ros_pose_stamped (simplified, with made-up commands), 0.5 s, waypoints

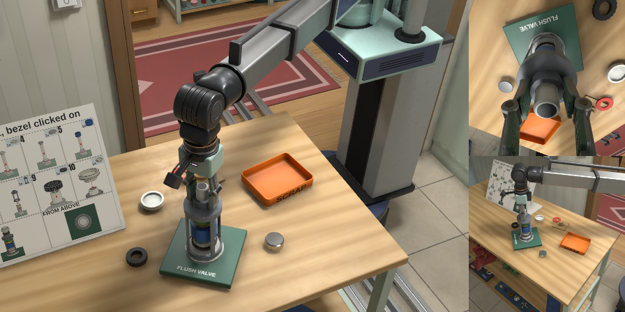R 747 541 185, 0 0 -100, 61 -79 0, 38. Camera 1029 1316 1021, -31 -68 -66, -91 41 1
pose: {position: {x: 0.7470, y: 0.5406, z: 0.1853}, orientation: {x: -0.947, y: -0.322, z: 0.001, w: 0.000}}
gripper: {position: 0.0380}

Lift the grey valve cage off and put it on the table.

pose: {position: {x: 0.7470, y: 0.5409, z: 0.2166}, orientation: {x: -0.945, y: -0.326, z: -0.002, w: -0.001}}
gripper: {position: 0.0301}
